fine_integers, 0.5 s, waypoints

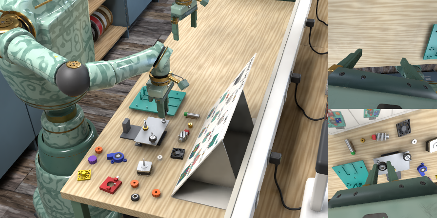R 496 -120 95, 0 0 -100, 0 -100 0, 25. L 432 317 151, 1 0 -100, -29 -96 0, 110. Base. Camera 973 -1252 1055, -31 73 -61, 94 34 -6
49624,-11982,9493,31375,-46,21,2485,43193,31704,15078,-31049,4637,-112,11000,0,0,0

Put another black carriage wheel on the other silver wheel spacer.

48826,-9880,8625,31373,-49,27,2048,43188,31695,15085,-31052,4638,-117,11000,10,18,-4
